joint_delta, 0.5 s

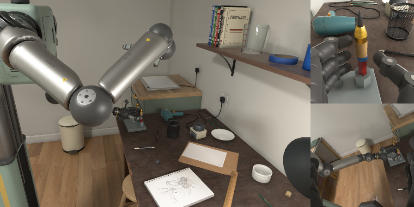R joints 52 45 -30 106 -68 35 170, 496 -57 1354, -12 96 -25, 92 1 -38, 126, tips 0 -75 145, 23 74 147, 0 74 147, -23 74 147. L joints -2 -5 40 70 -40 3 65, 568 364 860, 96 -3 -26, -6 -99 -11, 31, tips 0 25 145, 23 -22 147, 0 -24 147, -23 -23 147. Torso joints 927. Base. Camera 313 -984 1520, 24 89 -38, 97 -25 3

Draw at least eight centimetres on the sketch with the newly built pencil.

R499501501501500500501500 L554538500273467785455499t500500500i500500500m500500500r500500500
